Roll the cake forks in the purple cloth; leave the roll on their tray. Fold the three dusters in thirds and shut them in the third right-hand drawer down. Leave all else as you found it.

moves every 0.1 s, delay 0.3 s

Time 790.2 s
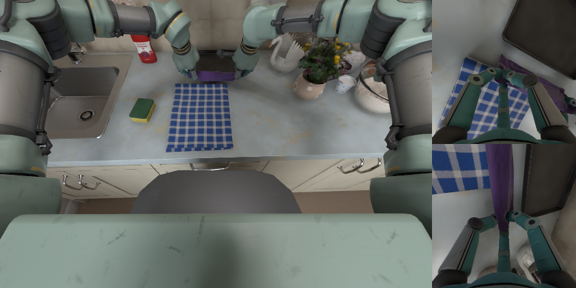C560 R528603394495592539551469580001t500491648i509505648m495503648e579527322 L478604394505592539550464579002t500505647i508494648m491493648e428527322 E500560

R500503514503500500500 L500503514503500500500
R500500514504500500500 L500500513503500500500
R500498513503500500500 L500499513503500500500
R500498512504500500500 L500497512504500500500
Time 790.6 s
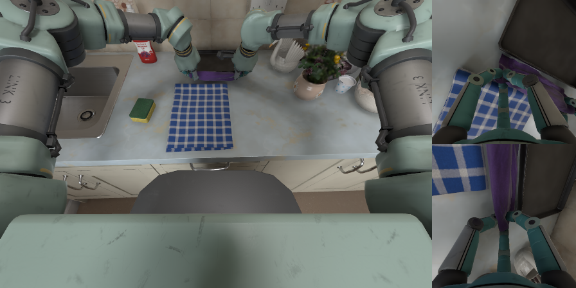C560 R528606399495591542551467579001t500491648i509505648m495503648e577532323 L478606399505591542549461578002t500505647i508494648m491493648e431531323 E500560

R500496511504500500500 L500496511504500500500
R500495511504501500500 L500495510504500500500
R501494510504501500500 L500495509504499500500
R500494510504500500500 L499494510504499500500
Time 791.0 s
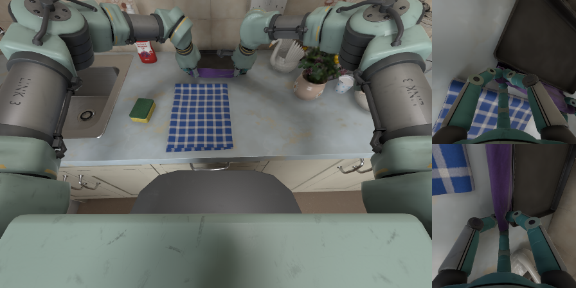C560 R528606404495589545551464578001t500491648i509505648m495503648e575534324 L478606404505589545549459576002t500505647i508494648m491493648e433533324 E500560

R500494509505500500500 L499494510505500500500
R500495510505500500500 L499495510505500500500
R500498510504500500500 L500498510504500500500
R501499510504500500500 L500499510504500500500
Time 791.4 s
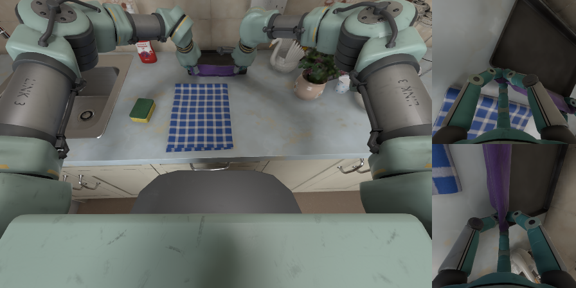C560 R528604408495587550551460576001t500491648i509505648m495503648e573535325 L478604409505587549549455574002t500505647i508494648m491493648e434534324 E500560

R500499510504500500500 L500499510504500500500
R501499509504500500500 L500499509504500500500
R500499509504500500500 L500499508504500500500
L500499505503500500500
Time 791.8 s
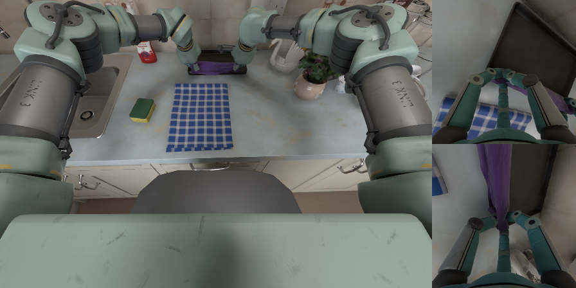C560 R528604413495584553551456574001t500491648i509505648m495503648e571536325 L478604413505584553549451572002t500505647i508494648m491493648e436535324 E500560

R500498502
hold
hold
hold
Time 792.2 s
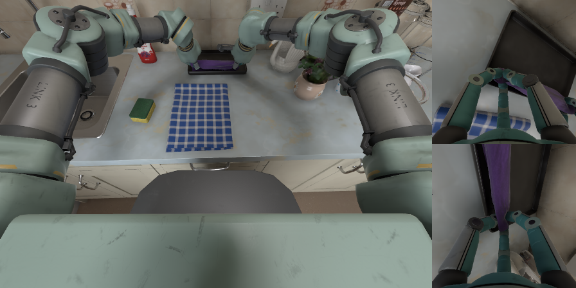C560 R528604415495583556552454573001t500491648i509505648m495503648e570538325 L478605415505583556549449571002t500505647i508494648m491493648e437537325 E500560

hold
hold
hold
L500498497
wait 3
L499498498
R500499500501500500500 L499499500501500500500
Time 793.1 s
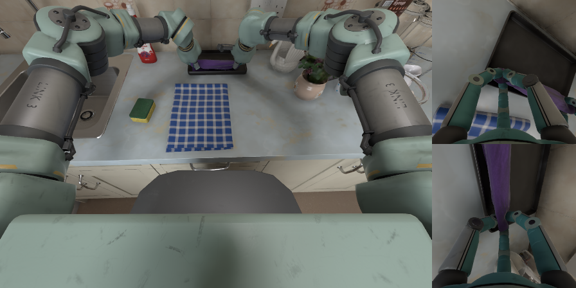C560 R528604415495583556551454573001t500491648i509505648m495503648e570538325 L478605415505583556549449571002t500505647i508494648m491493648e437537325 E500560

R500501502502500500500 L499500502
R500502503 L500501504502500500500
R500502504503500500500 L500502504502500500500
R500501504 L500502504503499500500
R500501504503500500500 L500502503
R501501503 L500501504503500500500
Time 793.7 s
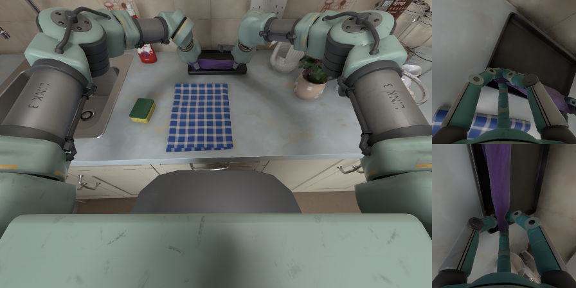C560 R528605417495582557552453572001t500491648i509505648m495503648e569539325 L478605417505582557549448570002t500505647i508494648m491493648e438538325 E500560

R501502503503500500500 L499501504
R501502504 L499501504503500500500
R500502504503500499500 L500501504
R500501504 L500501504502500500500
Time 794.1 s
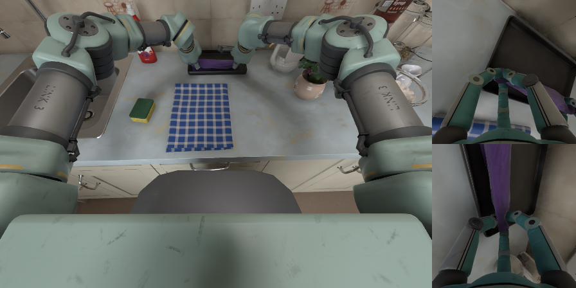C560 R528606419495580559552451571001t500491648i509505648m495503648e568541326 L478606419505580559549446569002t500505647i508494648m491493648e439540325 E500560

R500501504502501500500 L500501504502500500500
R500500504502501500500 L499501504502500500500
R500500504502500500500 L500501504502500500500
R500500504502500500500 L500501504502500500500
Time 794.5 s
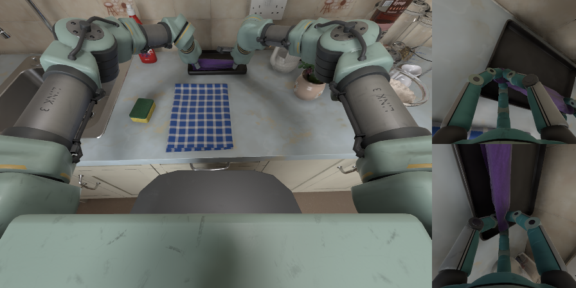C560 R528608421496579561551449569001t500491648i509505648m495503648e566543326 L478607421505579561549445568002t500505647i508494648m491493648e441542325 E500560

R501501504502500500500 L500501504503500500500
R500501504503500500500 L499501504
R500501504 L499500504502500500500
R500500504502500500500 L500500504502500500500
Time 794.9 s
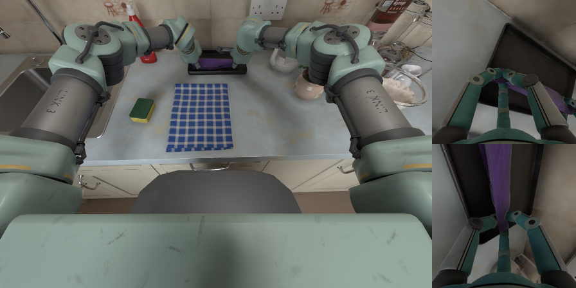C560 R528608424496578563552448568001t500491648i509505648m495504648e564545326 L478608424505578563549443566002t500505647i508494648m491493648e443544325 E500560

R501500504502500500500 L500500503
R501500504 L500501503502500500500
R500501504502500500500 L500500503502500500500
R500500504 L500500504502500500500
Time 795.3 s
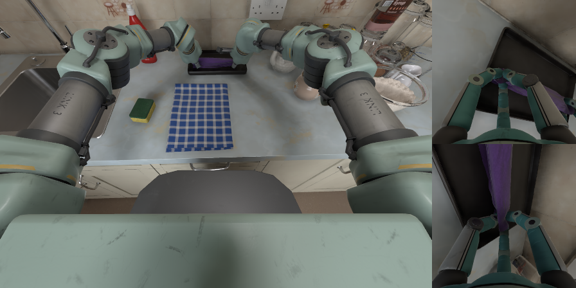C560 R528609426496576565552446567001t500491648i509505648m495504648e562547326 L478609426505576565549442565002t500505647i508494648m491493648e446547325 E500560

R500500503502500500500 L500499504502500500500
R500500503502500500500 L499500503
hold
L500499498501499500500
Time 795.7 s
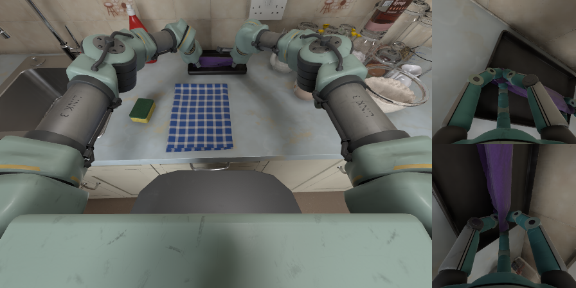C560 R528610429496575566552445566001t500492648i509505648m495504648e559549326 L478610429505575566549440564002t500505647i508494648m491493648e449549325 E500560

L500498496
R501497496
hold
hold
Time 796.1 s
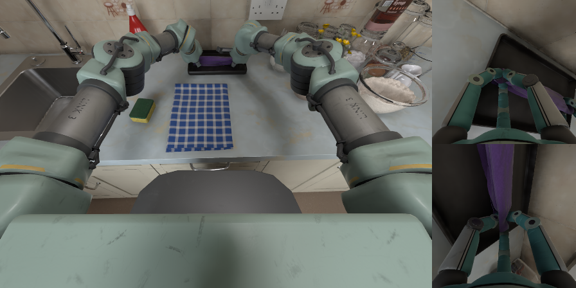C560 R528610430496574567552444565001t500492648i509505648m495504648e557550326 L478610430505574567548440564002t500505647i508494648m491493648e451551325 E500560

hold
R501497495 L499498494
R501497494 L498497493
hold
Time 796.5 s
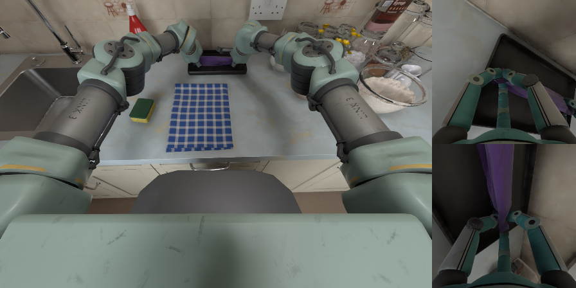C560 R528610430496574567552444565001t500492648i509505648m495504648e557550326 L478610430505574567548440564002t500505647i508494648m491493648e451551325 E500560

L499497495
hold
hold
hold
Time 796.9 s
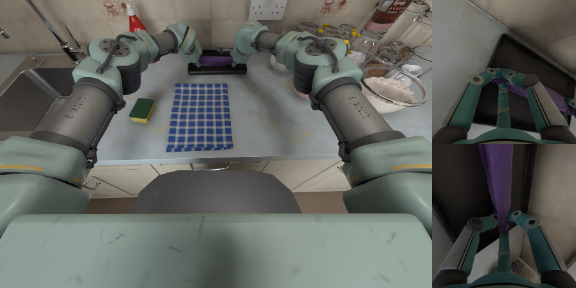C560 R528610429496574567552444565001t500492648i509505648m495504648e559550326 L478610430505574567548440564002t500505647i508494648m491493648e449550325 E500560

Rt500520488i476487482m525485480 Lt500481488i478515482m524516482
R501497496t500505494i490495491m509494490 L499497496t500497495i491507491m510508491
R501496496t500487498i508505498m489506497 L499496496500501500500t500516499i510496498m491497498
Rt500480500i516510500m480511499 Lt500523500i517492499m484492499
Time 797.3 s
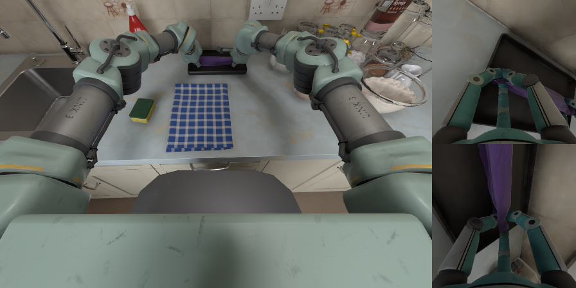C560 R528610429496574567552444565001t500491648i509505647m495504648e559550326 L478610430505574567548440564002t500505647i508494648m491493648e449550325 E500560

R501496496t500479501i518511502m478513501 L500496496t500524500i520489501m481490500
Rt500489500i512507501m486508501 L500496495t500512500i512493501m488493501
R500497496t500494500i504503500 Lt500503500i508495501
R500498497t500496501m499500500 L498498496i506496502
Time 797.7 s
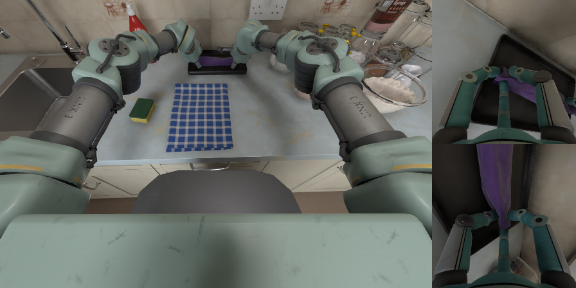C560 R528609429496574567552444565033t500475646i521512646m480512646e559549326 L478609430505574567549440563033t500527646i520489645m479488646e449549325 E500560

R501497497m499501501 L498497497i506496502
Rt500496501 L498497497
R502497497 L498497496i506496502m498499501
R502497497t500497501 L498496496
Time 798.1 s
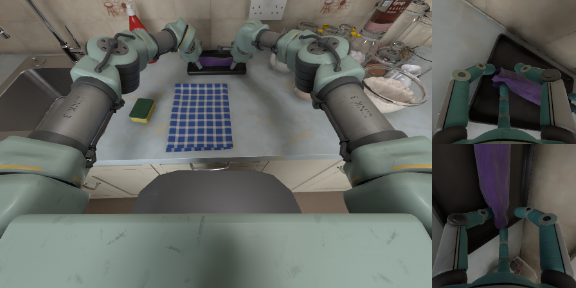C560 R528609429495574567552444565042t500471646i526515646m476513646e559549326 L478609430505574567549440563041t500530646i524486646m475486646e449549326 E500560

R502496497m497503501 Li507496502m499499501
R502496496500500500500 L497496497
Rm496503501
R500497496t500501500 L498496497
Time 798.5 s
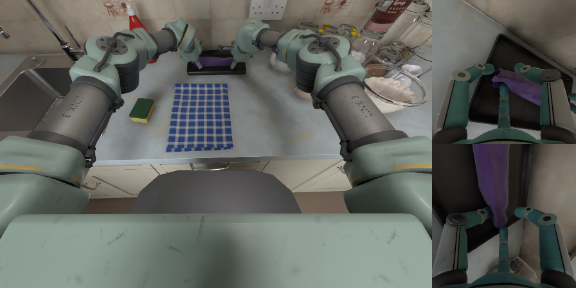C560 R528608429495574567552444565042t500469646i526515646m477513646e560549326 L478608429506574567549440563043t500530646i524485646m474485647e448549325 E500560

R500497497t500502500m496501502 Li506499500m501501499
Rm497500501 L499496496
Rm500499500 Li501501500
Rt500501500m502499499 Li496502500
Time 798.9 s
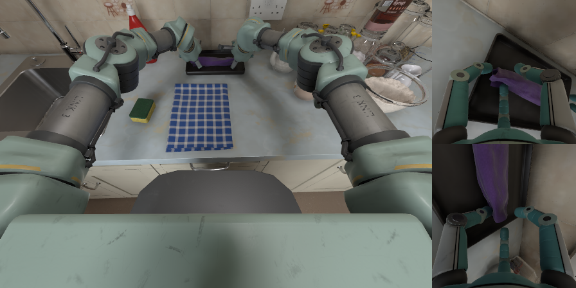C560 R529608429495574567552445565045t500469647i526515646m473516647e560548326 L477608430505574567548440563046t500530646i528483647m474485647e448548326 E500560

Rm502499499
Li496502499
hold
L501498496
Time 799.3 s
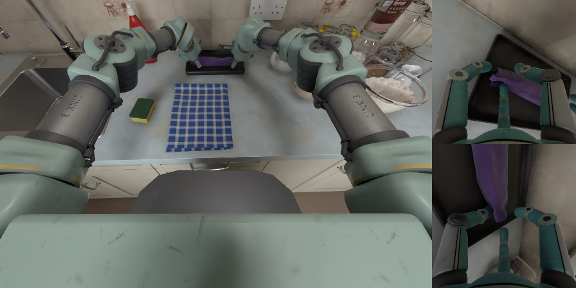C560 R529608429495574567552445565044t500471647i526515646m474515647e560548326 L477608430505574567549440563044t500530646i527485647m475485646e448548326 E500560

hold
L501499496
hold
hold
hold
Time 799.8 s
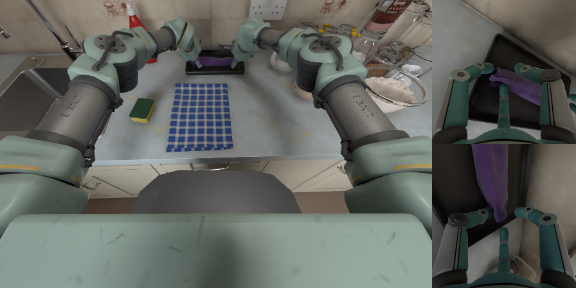C560 R529608429495574567552445565043t500471647i526515646m474515647e560548326 L477608430505574567549440563043t500530646i526486646m475485646e448548325 E500560

R500496494 L499496494
R500495492e501495500 L499494492
R501493491 L499492491
R500493491 L500492491
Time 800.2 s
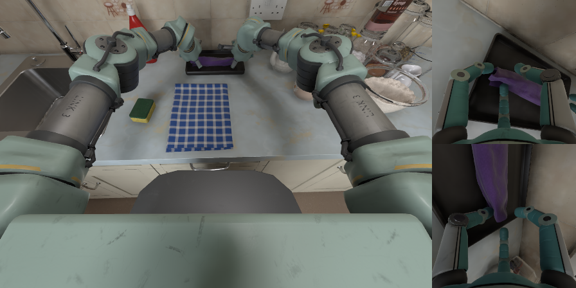C560 R529608429495574567552445565043t500471647i526515646m474515647e560548326 L478608429505574567549440563043t500530646i526486646m475485646e448548325 E500560

R500493491 L500493491
R500492492 L499493491
R501489490499500500500 L499489490
R501486488 L499485488499500501500
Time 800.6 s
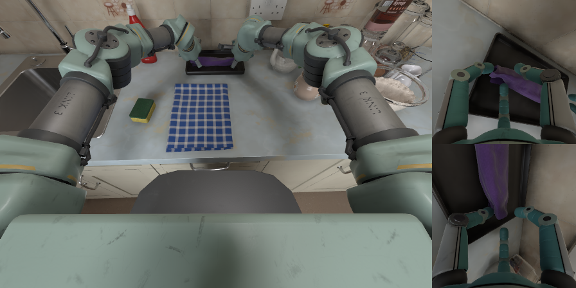C560 R529606427495574567552444565043t500471647i526515646m474515647e563544326 L478606427505574567549440563043t500530646i526486646m475485646e445545326 E500560

R501483487498500500500 L499483487
R501482487 L499482486498500500500
R501482487498500500500 L499483486498500500500
R501482486498500500500 L498482486498500500500
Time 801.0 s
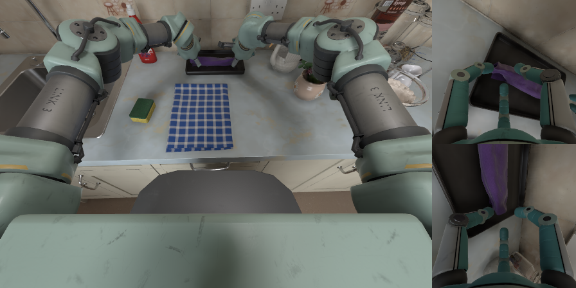C560 R529602424495575566552445566043t500471647i526515646m474515647e567540326 L477601424505575566549441564043t500530646i526486646m475485646e441540325 E500560

R504483480496500500500 L495483480497501500500
R508482473495500501500 L492482473495501499500
R510482467495499501500 L489482468494501499500
R511481465495499502500e526478491 L489481466494500498500
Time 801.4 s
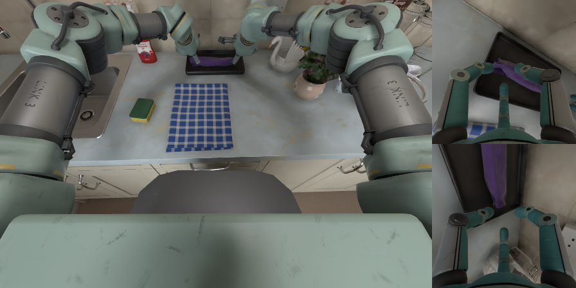C560 R530597420495577564552447567043t500471647i526515646m474515647e571534325 L477596420505576564549442565043t500530646i526486646m475485646e436534324 E500560

R511481466494499501500 L489481466494500499500e478478490
R511481467494500501500 L489481466494501499500
R511481467493500501500 L488481467494501499500
R511482466494499502500 L488482467494501498500
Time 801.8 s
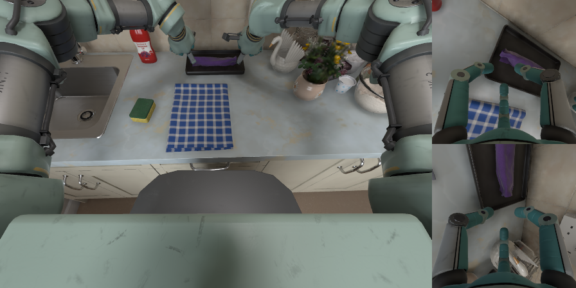C560 R533590409494580559552452571043t500471647i526515646m474515647e581525321 L473590410507580559548446568043t500530646i526486646m475485646e426525321 E500560

R511482466494499502500 L488482467494500498500
R511482466494499501500 L489482467494501499500
R511481467494500501500 L489481467494501499500
R510483469494500501500 L490483468494501499500
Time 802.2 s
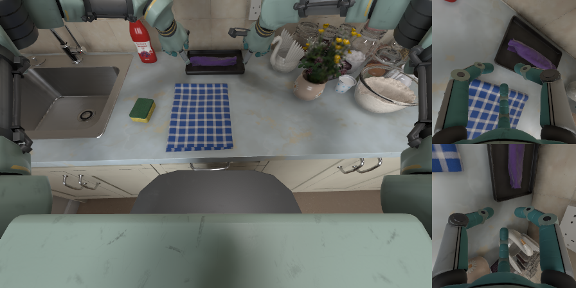C560 R537585398492584553552458574043t500471647i526515646m474515647e590518317 L469585398509584553548449572043t500530646i526486646m475485646e417518316 E500560

R507488478 L492488477
L496493488
R501498496 L499498497499500500500
R500499499499500500500 L500499500
